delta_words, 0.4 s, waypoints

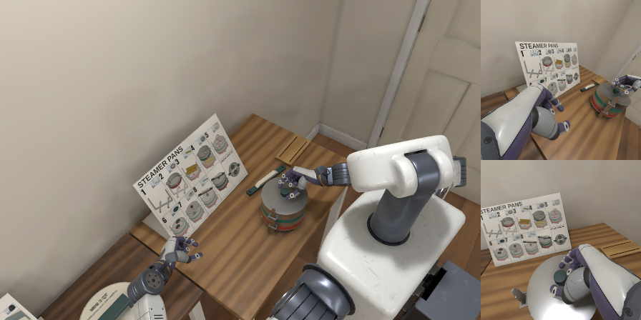R 129 1079 777, -64 71 -30, -43 -1 90, 24, tips 15 20 124, 15 74 125, 6 43 74, -10 40 66, -21 40 59. L -159 1032 530, 70 64 31, 41 0 -91, 11, tips 15 -29 124, 15 -65 125, 7 -43 74, -10 -41 66, -22 -39 60. Base. Camera 1233, -2 76 65, 100 3 0

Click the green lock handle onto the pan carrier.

R left 8 up 36 away 30 tipaway 2 ccw 4 tipright 3 open 1t500499500i500500500m500500500l500499501 L open 1t500500500i500500500m500500499r500500500l500500500 B500500500
